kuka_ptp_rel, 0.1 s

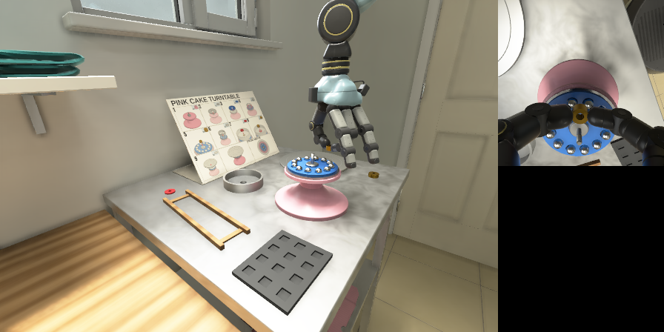R joints 34 41 35 118 -40 36 -129, 618 -49 140, -3 0 -100, -93 36 3, 15, tips 0 -21 157, 30 106 171, 0 17 160, -30 106 171. Torso joints 634. Base. Camera 311 463 315, 73 -58 -35, -63 -77 -4

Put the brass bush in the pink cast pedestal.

PTP_REL {A1 -0.94, A2 -0.19, A3 0.40, A4 -0.41, A5 0.48, A6 0.61, A7 0.71}
GRIP(0.5)
